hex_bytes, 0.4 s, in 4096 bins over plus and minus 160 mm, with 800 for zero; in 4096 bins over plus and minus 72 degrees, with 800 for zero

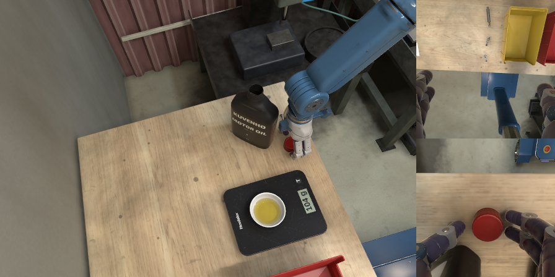R 157 817 397, 1 100 1, 31 0 -95, 50, tips 0 -35 145, 12 32 146, -12 32 146. L 265 379 -334, 0 100 0, -26 0 97, 126, tips 0 75 145, 12 -74 147, -12 -74 147. Camera 838, -7 89 45, 100 8 0

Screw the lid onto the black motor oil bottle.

805802819800800800B768008378008007B98018007B9801800800800800800800000800800800800800800800800800
